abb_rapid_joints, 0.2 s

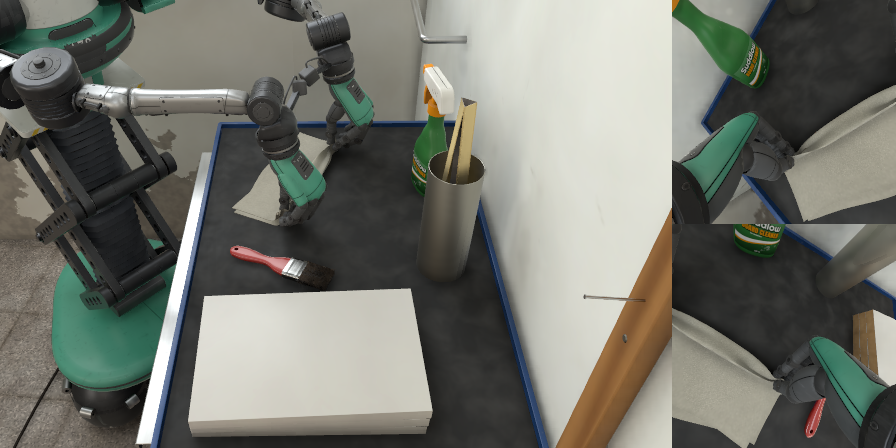R joints 92 -9 -80 35 -107 78 -159, 605 77 28, -35 -14 -92, 86 35 -38, 0, tips 16 37 125, 23 50 125, 4 48 125, -13 47 122, -28 49 109. L joints 64 52 -50 97 59 -95 55, 529 271 28, -35 -14 -93, -86 -34 37, 0, tips 15 -36 125, 21 -49 125, 4 -49 124, -13 -47 122, -27 -49 110. Torso joints 242. Camera 1230 -458 761, -51 53 -68, 72 70 0
T_ROB_R: MoveAbsJ [91.5,-8.9,-80.0,34.6,-107.5,77.8,-158.7], vmax, fine, tool0;
T_ROB_R: g_MoveTo 0.0;
T_ROB_R: Set_thumb [15.5,36.6,125.2];
T_ROB_R: Set_index [23.2,49.6,125.4];
T_ROB_R: Set_middle [3.9,47.8,125.0];
T_ROB_R: Set_ring [-12.7,46.9,121.7];
T_ROB_R: Set_little [-27.6,49.0,109.2];
T_ROB_L: MoveAbsJ [64.1,52.1,-50.0,96.5,58.9,-95.4,54.8], vmax, fine, tool0;
T_ROB_L: g_MoveTo 0.0;
T_ROB_L: Set_thumb [14.6,-36.1,124.8];
T_ROB_L: Set_index [21.3,-48.8,125.2];
T_ROB_L: Set_middle [3.9,-49.2,124.4];
T_ROB_L: Set_ring [-12.8,-47.2,121.9];
T_ROB_L: Set_little [-27.4,-48.8,109.6];
Set_torso [241.6];

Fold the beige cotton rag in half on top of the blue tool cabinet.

T_ROB_R: MoveAbsJ [91.4,-9.5,-80.1,33.6,-107.7,77.2,-159.0], vmax, fine, tool0;
T_ROB_R: g_MoveTo 0.4;
T_ROB_R: Set_thumb [16.6,54.5,119.1];
T_ROB_R: Set_index [20.4,38.8,121.8];
T_ROB_R: Set_middle [4.7,44.8,123.4];
T_ROB_R: Set_ring [-12.6,47.6,121.6];
T_ROB_R: Set_little [-27.5,49.3,109.2];
T_ROB_L: MoveAbsJ [63.8,51.9,-50.2,96.4,58.4,-95.0,54.8], vmax, fine, tool0;
T_ROB_L: Set_thumb [16.6,-53.2,118.8];
T_ROB_L: Set_index [19.6,-40.2,121.5];
T_ROB_L: Set_middle [4.1,-47.9,123.6];
T_ROB_L: Set_ring [-12.8,-47.5,121.8];
T_ROB_L: Set_little [-27.1,-49.5,109.5];
